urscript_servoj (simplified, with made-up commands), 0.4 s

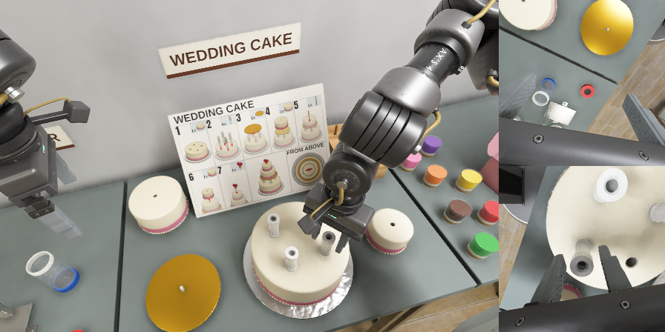R joints 117 18 -104 135 -62 14 95, 359 -98 164, -4 9 -100, 92 38 0, 42. L joints 142 17 -143 81 -68 54 47, 567 280 354, 0 0 -100, -100 7 0, 110. Torso joints 725. Base. Camera 189 139 704, 60 -29 -75, -51 -86 -8
right: servoj([2.0459, 0.3140, -1.8171, 2.3521, -1.0858, 0.2462, 1.6662])
right: rq_move(157)
left: servoj([2.4826, 0.2905, -2.4940, 1.4094, -1.1845, 0.9367, 0.8188])
left: rq_move(0)
set_torso([0.725])
set_base([0.000, 0.000, 0.0000])

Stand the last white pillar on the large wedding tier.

right: servoj([2.1042, 0.3502, -1.8096, 2.3438, -1.0767, 0.3146, 1.6571])
left: servoj([2.4451, 0.3504, -2.4171, 1.5047, -1.1703, 0.8407, 0.9048])
left: rq_move(39)
set_base([0.000, 0.000, -0.0001])
